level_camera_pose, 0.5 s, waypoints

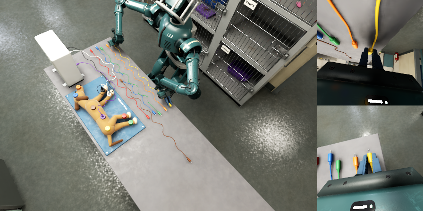R -340 1243 1270, -45 71 54, 76 -1 64, 13. L 169 1238 657, 41 71 -58, 82 0 57, 13. Base. Camera 1266, 6 89 46, 100 -7 0
R415811568455571554576499564013 L542809414541571442582500557013 B500500500

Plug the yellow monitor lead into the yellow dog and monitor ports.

R407780553437569536544493590000 L526772406521588458551527582000
